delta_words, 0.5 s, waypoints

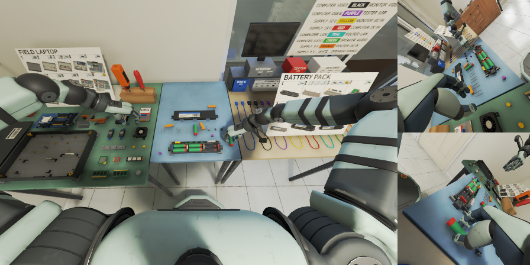R 166 595 324, 0 100 0, -100 0 0, 14, tips 13 28 104, 20 54 106, 5 53 106, -8 34 50. L -276 443 324, 1 100 0, -94 0 -35, 22, tips 13 -22 104, 20 -57 105, 5 -57 105, -8 -34 55. Base. Head 0 58. Camera 609, 0 85 53, 100 0 0

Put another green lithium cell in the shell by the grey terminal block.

R left 16 up 37 near 6 tipaway 3 ccw 14 close 14t501509497i499495499m500495498r500501496 L right 0 open 1t500500500m500500500r500500500 B500500500
